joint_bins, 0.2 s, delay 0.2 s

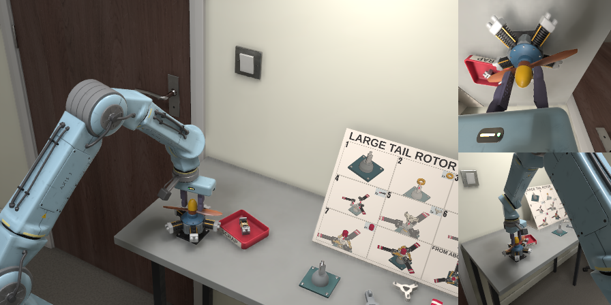R joints 15 38 5 97 -18 52 -33, 586 -107 105, 1 0 -100, -18 98 0, 35. Torso joints 510. Camera -461 -842 1092, 73 42 -54, 51 -86 2

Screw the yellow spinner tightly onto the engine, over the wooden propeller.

144 129 148 131 109 128 59 125 128
